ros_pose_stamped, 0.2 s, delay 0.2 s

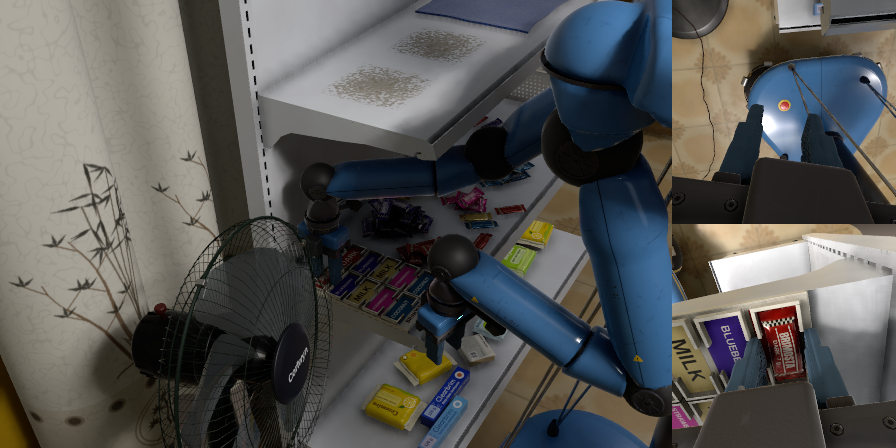R 595 89 733, 0 0 -100, 100 1 0, 36. L 268 195 784, 10 -14 -99, -26 -96 11, 36. Base. Camera -126 999 1669, 49 -65 -57, -82 -57 -5
right_pose: {position: {x: 0.5951, y: 0.0887, z: 0.7325}, orientation: {x: 0.705, y: 0.709, z: 0.000, w: 0.001}}
right_gripper: {position: 0.0358}
left_pose: {position: {x: 0.2684, y: 0.1946, z: 0.7842}, orientation: {x: 0.988, y: -0.129, z: 0.059, w: 0.062}}
left_gripper: {position: 0.0362}
base: {forward: 0.0000, left: 0.0000, turn_left: 0.000}

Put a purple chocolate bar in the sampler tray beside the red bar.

right_pose: {position: {x: 0.5944, y: 0.0881, z: 0.7383}, orientation: {x: 0.705, y: 0.709, z: 0.000, w: 0.001}}
right_gripper: {position: 0.0328}
left_pose: {position: {x: 0.2684, y: 0.1945, z: 0.7842}, orientation: {x: 0.988, y: -0.129, z: 0.059, w: 0.062}}
base: {forward: 0.0000, left: 0.0001, turn_left: 0.000}
